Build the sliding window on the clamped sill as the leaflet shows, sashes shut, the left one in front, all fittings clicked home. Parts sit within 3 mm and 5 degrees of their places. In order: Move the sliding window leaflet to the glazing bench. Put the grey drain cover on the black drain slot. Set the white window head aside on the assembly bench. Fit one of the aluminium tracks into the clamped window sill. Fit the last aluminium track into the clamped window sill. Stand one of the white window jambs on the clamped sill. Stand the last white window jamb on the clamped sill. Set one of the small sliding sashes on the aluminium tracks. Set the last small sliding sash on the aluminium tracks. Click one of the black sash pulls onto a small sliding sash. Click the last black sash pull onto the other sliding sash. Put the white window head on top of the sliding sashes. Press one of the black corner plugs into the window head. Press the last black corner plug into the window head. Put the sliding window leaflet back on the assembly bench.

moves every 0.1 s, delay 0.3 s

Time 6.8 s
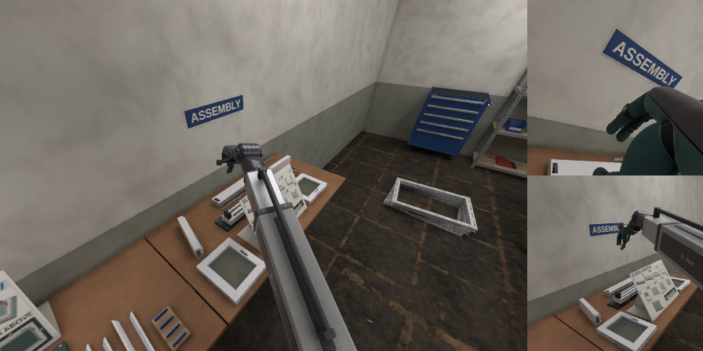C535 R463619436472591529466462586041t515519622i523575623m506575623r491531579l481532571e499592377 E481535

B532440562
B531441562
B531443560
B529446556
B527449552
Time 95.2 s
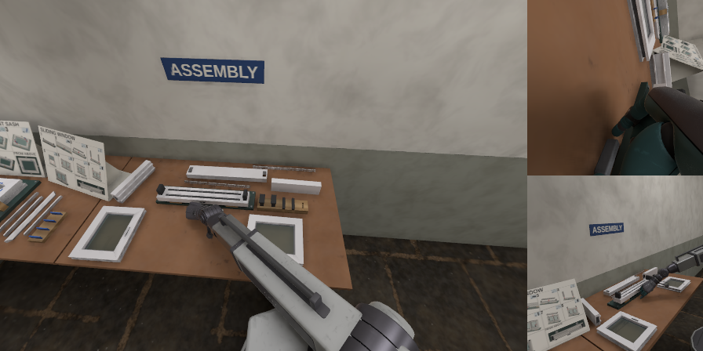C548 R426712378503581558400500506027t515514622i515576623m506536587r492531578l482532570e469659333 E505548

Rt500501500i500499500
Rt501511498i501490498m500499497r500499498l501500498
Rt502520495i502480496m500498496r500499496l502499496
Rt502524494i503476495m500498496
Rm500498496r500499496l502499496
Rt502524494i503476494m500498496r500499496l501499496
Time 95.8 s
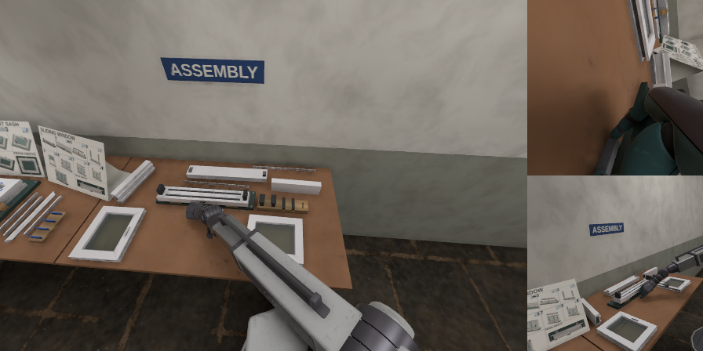C548 R426712378503581558400500506022t515517622i515571623m506536586r492531577l482532569e469659333 E505548

Rt502523494i503478495m500499496r500499496l501499496
Rt501516497i501486498m500499496r500499496l501499496
R501498501t501512498i501491499m500499496r500499496l501500496
R501493501t501511498m500499496r500499496
R501488502t501512498i501488498m500499496r500499496
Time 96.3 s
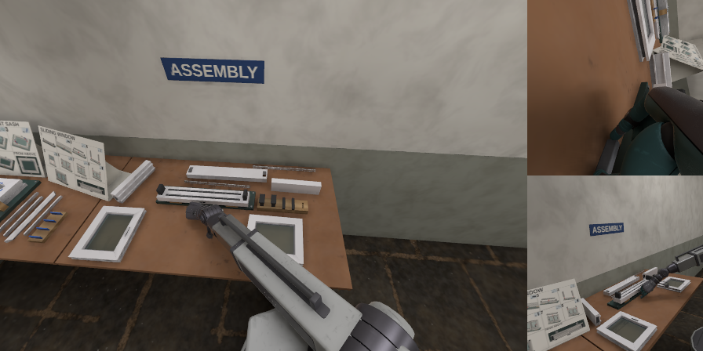C548 R426712378503581558400500506019t515517622i516570623m506533579r492529571l483530563e469659333 E505548

R502484503500501500500t501509498i501490498m501499496r500500496l500501498
R502483505t499496502i498506501m500504512r499503510l498502512
R501490504t499496502i499507501
Rt499499503i500503501
Rt500504501
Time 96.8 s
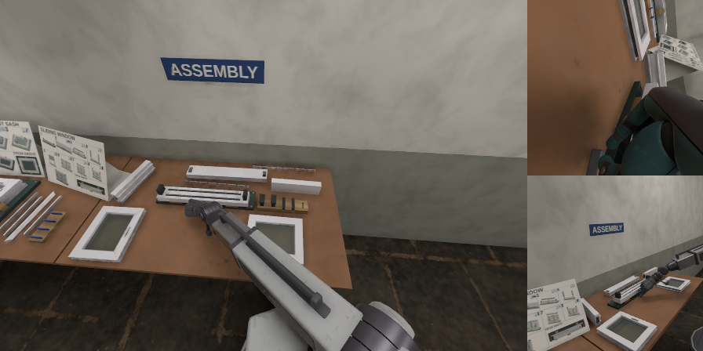C548 R427706379504581558400500506000t516533619i517555621m507532574r492528567l483530558e469655333 E505548

Rt500506500i500501500
Rt500507500i499500500
Ri500497499
Rt500504500
Rt500505500
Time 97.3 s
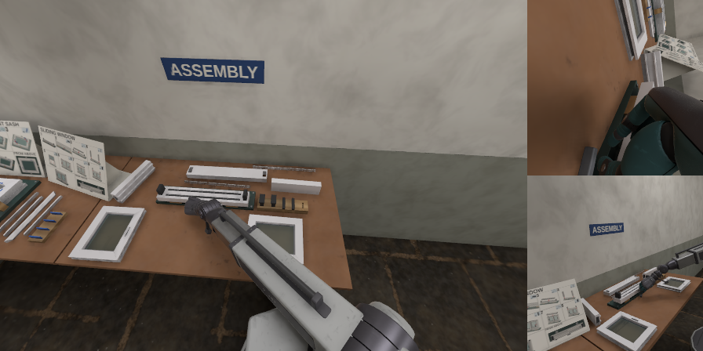C548 R427704379504581558400500506001t515533622i516562622m506536587r491531578l481532570e469653334 E505548

Rt500505500i499505501
Rt500505500i499506502
Rt499505499
Ri500501500
Ri500496499
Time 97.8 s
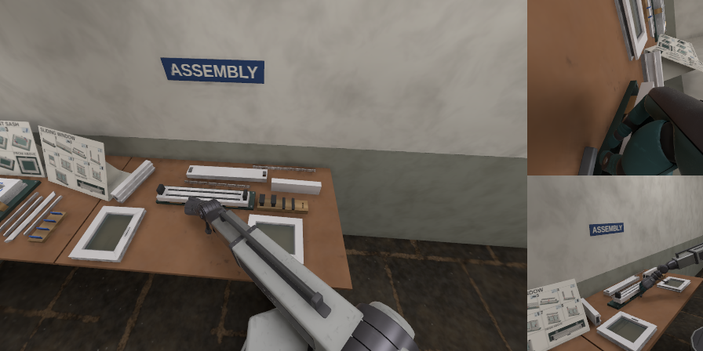C548 R427704379504581558400500506000t516539623i516561622m506536587r491531578l481532570e469653334 E505548

Ri500498500
Ri500502500
Ri500502500
Ri500499500
Ri500499500
Rt500501499i500501500
Ri500499500
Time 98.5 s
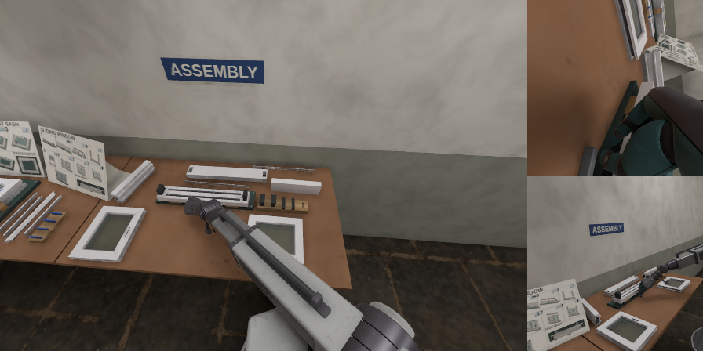C548 R427704379504581558400500506000t515540623i516563622m506537587r491531578l481532570e469653334 E505548

Ri501496499
Rt499500499
Rt499500500
Ri499505501
Rt499500500
hold
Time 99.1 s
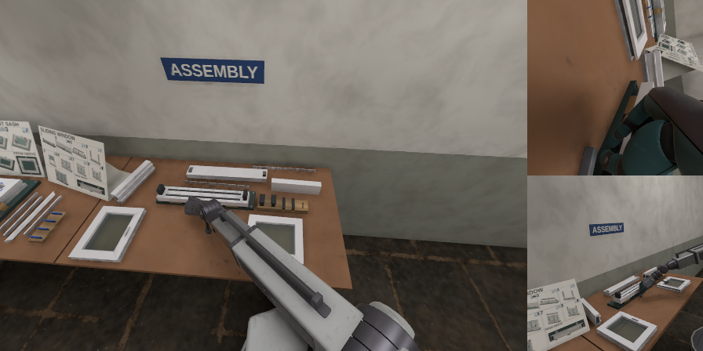C548 R427704379504581558400500506000t515539622i517559621m506536587r491531578l481532570e469653334 E505548

Ri500499500
Ri501496499
hold
Ri500497500
Ri499504501
hold
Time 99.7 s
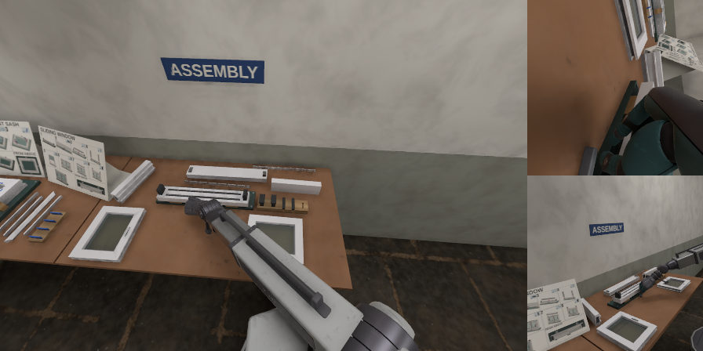C548 R427704379504581558400500506000t515538622i516562622m506536587r491531578l481532570e469653334 E505548

Ri500501500
Ri501496499
Ri500497500
Ri499502501
hold
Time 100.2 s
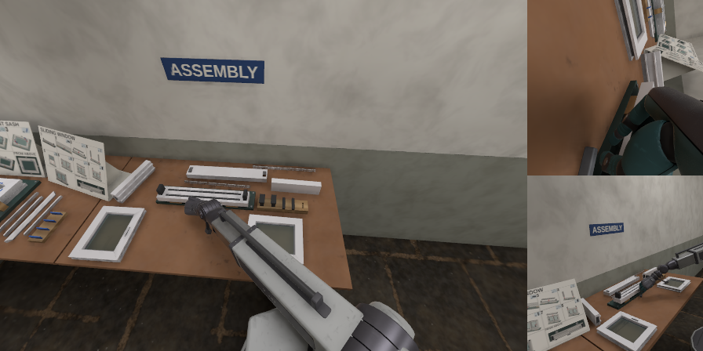C548 R427704379504581558400500506000t515538622i516562622m506536587r491531578l481532570e469653334 E505548

Ri500499500
Ri501496499
Ri501495499
hold
Ri499504501
Ri499504501
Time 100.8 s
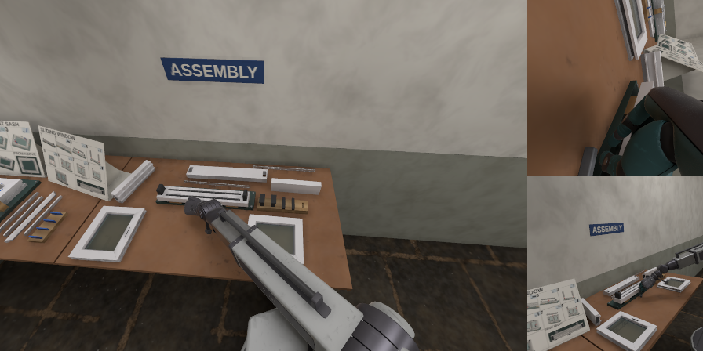C548 R427704379504581558400500506000t515538622i516559622m506536587r491531578l481532570e469653334 E505548

Ri500499500
hold
Ri501496499
Rt500498500i500501500
R502500501500498500500t500494500i499505501
R502501501500496500500t500491500i498509502
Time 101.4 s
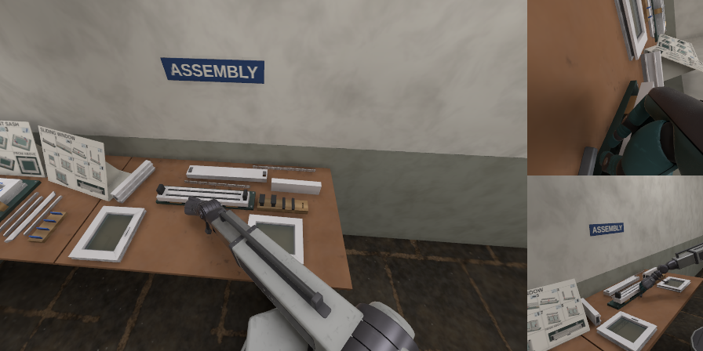C548 R427704379504581558400500506000t515538622i516559622m506536587r491531578l481532570e469653334 E505548

R502501500501495501500t500489499i499510501
R503502500501495501500t500489500i499510501
R503502501501495500500t500489500i500511500
R503502501501494500500t500488500i500511500
R503502501500494501500t500489500i500511500
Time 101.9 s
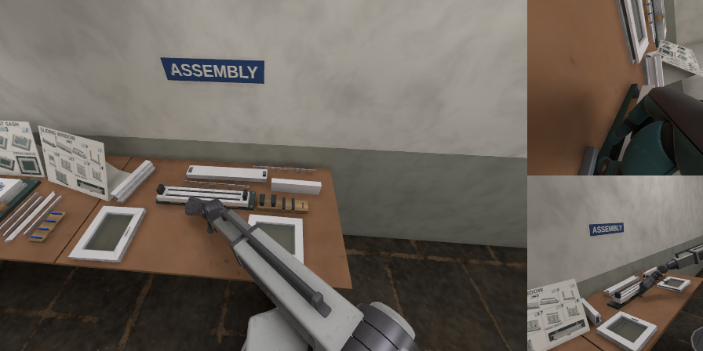C548 R427705379501581559400500501006t515530622i515566623m506536587r491531578l481532570e470654335 E505548

R503502501501494501500
R503502500501493500500
R503501500501493500500
R503502501501493501500
R503502501501492501500
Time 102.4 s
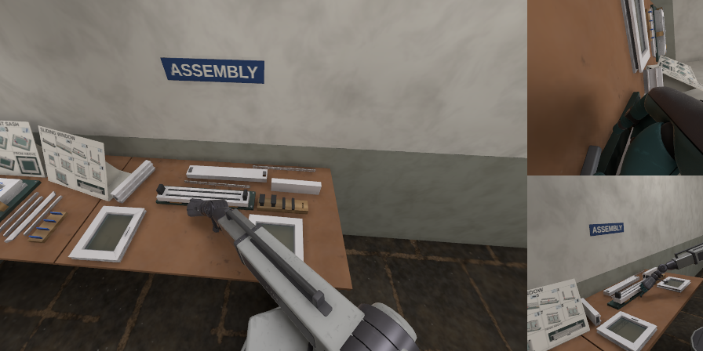C548 R428706379494579560400499490031t515514622i515582623m506536587r491531578l481532570e474655337 E505548

R504502501501492501500
R504503501501491501500
R504503501501491500500
R503503501501491500500
R503502500501492501500
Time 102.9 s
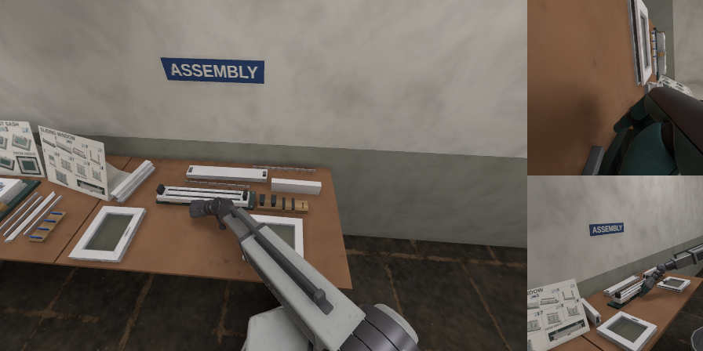C548 R429707379484578561403499476032t515512622i515583623m507536587r491531578l481532570e477657340 E505548

R503502501501494501500
R502501501501496501500
hold
hold
R504501503499501500500
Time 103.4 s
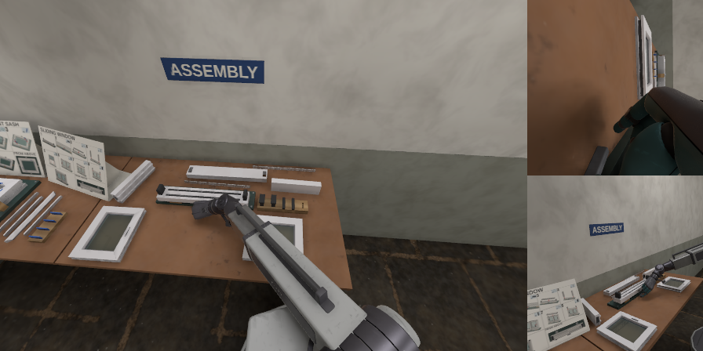C548 R430708379474576559408499461032t515512622i515583623m507536587r491531578l481532570e481659344 E505548

R506502505
R505503506499501500500
R503503505
R501504505
R500504504
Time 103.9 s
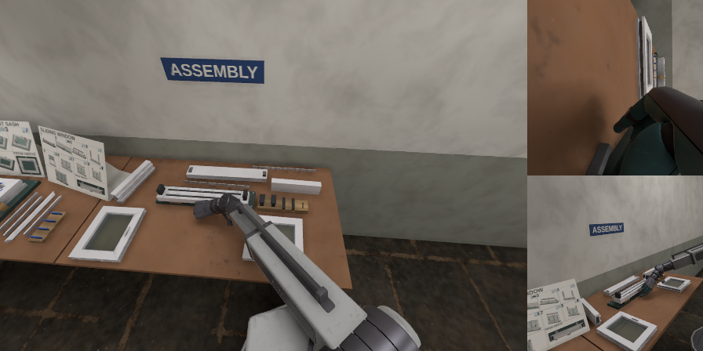C548 R431709380473576559408498460032t515512622i515583623m507536587r491531578l481532570e482660345 E505548

R499505504
R499505504
hold
R501501502
Rt500499500
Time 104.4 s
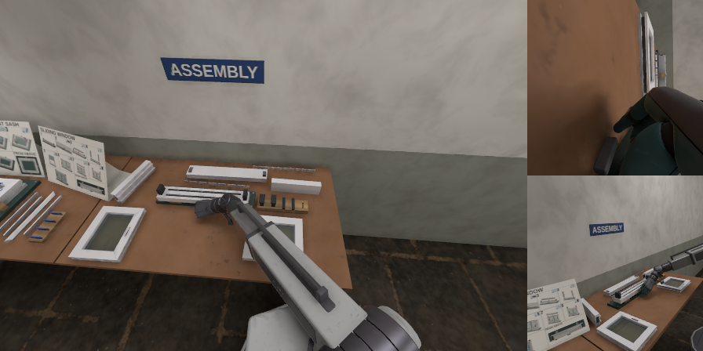C548 R431711382473576559408498461032t515512622i515583623m507536587r491531578l481532570e482662347 E505548

hold
Rt500501500
Rt500503500i500497500
hold
Ri500497500
Rt500504500i500496500m500500499r500500499
Rt501518497i501482499m500499497r500499496l501500498
Rt503533490i504466493m500498496l502499496
Rt501497501i500504500m500500501r500500501l501501501
hold
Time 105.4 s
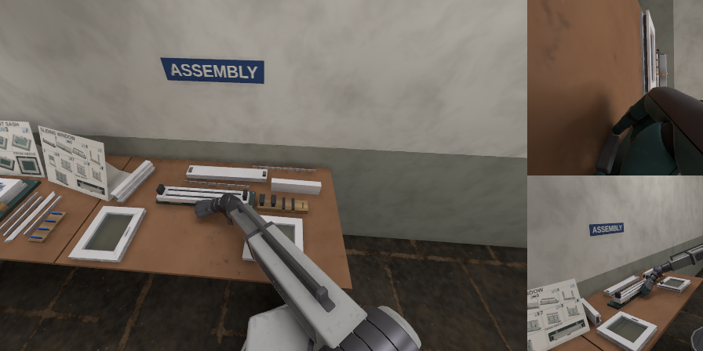C548 R431712382474576559408498461027t515515622i515579623m507536587r491531578l481532570e481662347 E505548

Rt501495501i499506500r500501502l500501502
Rt501495501l500500501
Ri499500500l500500501
Ri500499500
Rt501501500i500503500
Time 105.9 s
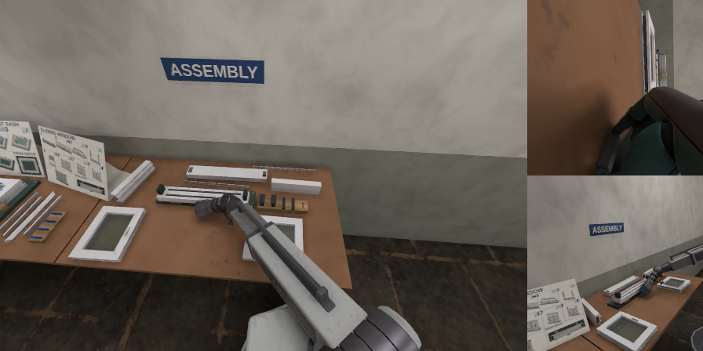C548 R431712382474576559408498461024t514518622i515579623m507536587r491531579l482532570e481662347 E505548

Rt501504500i500500499
Rt501503500i500499500
Ri500497500
Rt501503500i500495500
Ri500497500
Rt501503500i500496500
Rt501504499i500495500
Rt502513497i501486499m500499497r500499496l501500497
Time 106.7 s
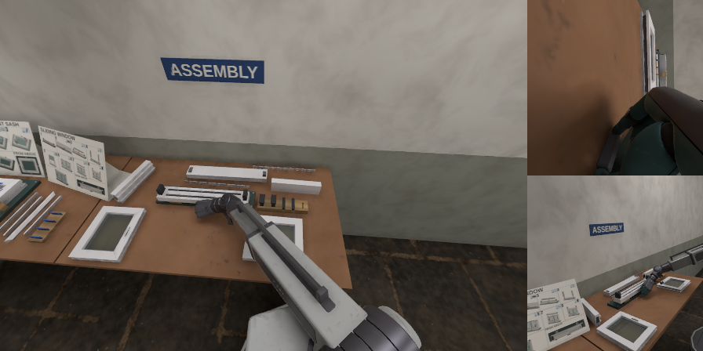C548 R431712382474576559408498461023t514519622i515578623m507536587r491532578l482532570e481662347 E505548

Rt503521494i502478496m500498496l502499496
Rt502513497i501487498m500498496r500499496
Rt502510498i501491499m500498496r500499496l502499496
Rm500498496r500499496l501499496
Rm500499496r500499496l501499496
Rm500499496r500499496l501499496
